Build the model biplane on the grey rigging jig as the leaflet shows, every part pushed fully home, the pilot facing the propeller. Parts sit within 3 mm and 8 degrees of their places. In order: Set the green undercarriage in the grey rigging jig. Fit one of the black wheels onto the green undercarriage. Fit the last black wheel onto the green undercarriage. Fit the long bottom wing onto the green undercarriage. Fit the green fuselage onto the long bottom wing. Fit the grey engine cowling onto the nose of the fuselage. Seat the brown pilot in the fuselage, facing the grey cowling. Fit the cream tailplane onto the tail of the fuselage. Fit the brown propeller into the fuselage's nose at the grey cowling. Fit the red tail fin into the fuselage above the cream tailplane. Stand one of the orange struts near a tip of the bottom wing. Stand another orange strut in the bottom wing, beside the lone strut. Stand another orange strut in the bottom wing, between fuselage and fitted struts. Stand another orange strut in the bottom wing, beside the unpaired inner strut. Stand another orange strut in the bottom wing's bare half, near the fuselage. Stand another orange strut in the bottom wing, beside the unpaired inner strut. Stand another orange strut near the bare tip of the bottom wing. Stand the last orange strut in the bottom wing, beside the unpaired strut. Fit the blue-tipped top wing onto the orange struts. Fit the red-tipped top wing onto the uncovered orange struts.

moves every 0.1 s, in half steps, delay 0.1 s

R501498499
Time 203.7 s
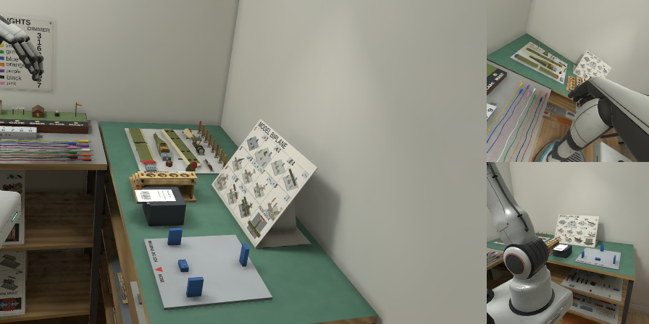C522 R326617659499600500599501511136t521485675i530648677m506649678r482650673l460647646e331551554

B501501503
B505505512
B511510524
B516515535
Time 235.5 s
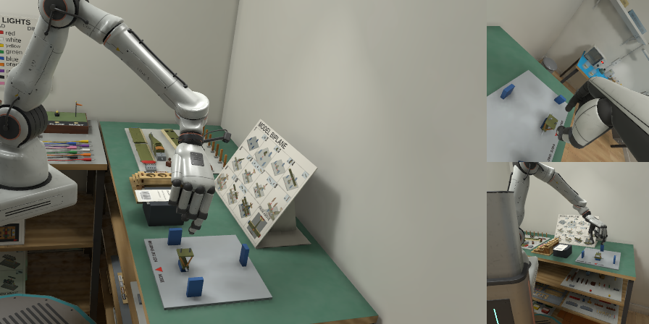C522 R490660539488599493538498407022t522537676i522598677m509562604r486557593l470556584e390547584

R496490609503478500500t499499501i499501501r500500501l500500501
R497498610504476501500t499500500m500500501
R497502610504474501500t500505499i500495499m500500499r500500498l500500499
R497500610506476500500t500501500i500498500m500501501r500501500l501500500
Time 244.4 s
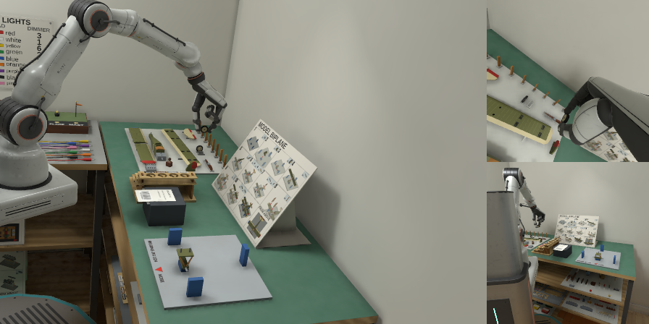C522 R487658704488599492594513531013t521543676i522589678m509564589r486560579l469560572e397557623

R507500391491500514500
R506500390493500513500
R504500388494500511500
R504500388496500510500
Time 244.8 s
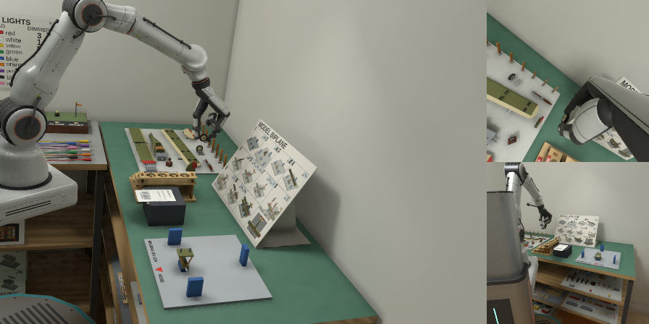C522 R488658680480597489592523531013t521543676i522589678m509564589r486560579l469560572e395553613

R504500388496500510500
R504500391499500510500
R504500388500498508500
R504498391500498508500
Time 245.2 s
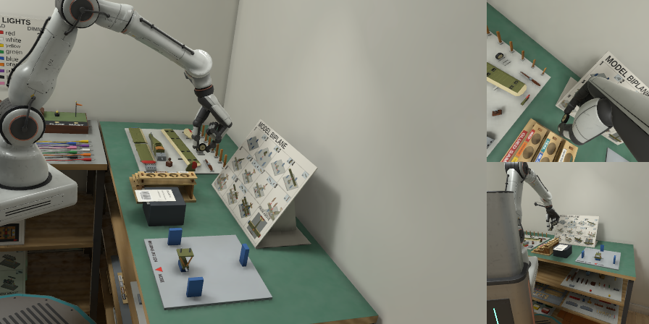C522 R489659656474596489590529531013t521543676i522589678m509564589r486560579l469560572e393549603

R503498390501500507500
R503500390503500506500
R502500388501498504500t502515496r499501500
R503498390503498503500
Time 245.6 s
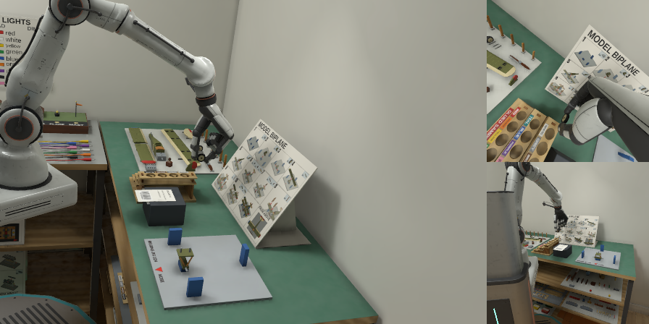C522 R490659632470595491589531533013t521543676i522589678m509564589r486560579l469560572e390547595

R503498390504500501500
R503498390504500501500
R500500390503498500500
R500500393503498497500
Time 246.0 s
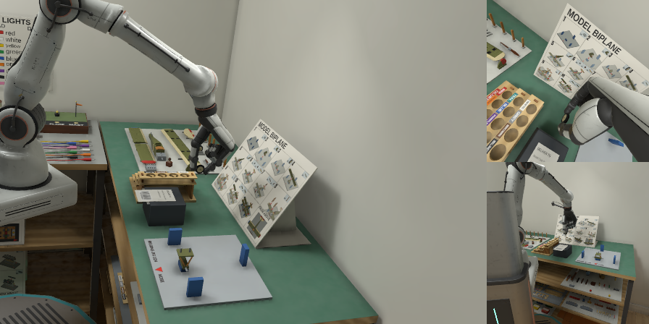C522 R491659608470595495589530535013t522543676i522589678m509564589r485561580l469560572e388546589

R500498390504500496500
R500498393504500496500
R500498393503500494500
R500498393503500494500
